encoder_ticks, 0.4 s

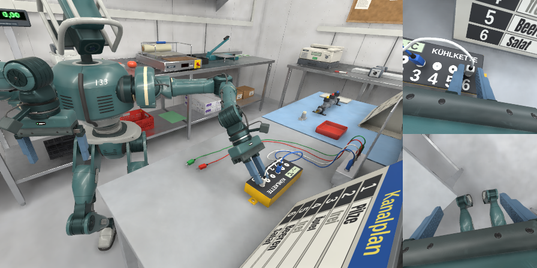R joints 109 13 -87 90 -71 97 -101, 417 8 144, 0 0 -100, 0 -100 0, 110. L joints 28 95 -31 107 56 -58 58, 476 559 64, 60 38 -71, 52 -85 -1, 23. Torso joints 293. Base. Camera 889 270 465, -85 19 -49, 19 98 6
3289,2196,1057,3072,1237,3150,895,110,2367,3125,1699,3270,2682,1382,2712,23,293,0,0,2048

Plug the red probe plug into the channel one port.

3289,2195,1056,3071,1237,3150,894,110,2393,3202,1704,3331,2790,1345,2765,23,293,0,0,2048
